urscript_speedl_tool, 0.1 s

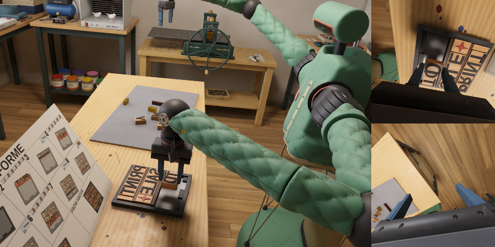R -84 351 1812, 0 100 0, 39 0 92, 110. L 2 587 733, 0 100 0, -99 0 17, 44. Base. Camera 652, 4 48 88, 100 -8 0

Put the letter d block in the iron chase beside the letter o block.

speedl(in_tool([0.000, 0.000, 0.000, 0.00, 0.00, 0.00]), a=5) # right
rq_move(0) # right
speedl(in_tool([0.007, 0.009, 0.039, 0.00, 0.00, 0.00]), a=5) # left
rq_move(168) # left
set_base([0.000, 0.000, 0.00])
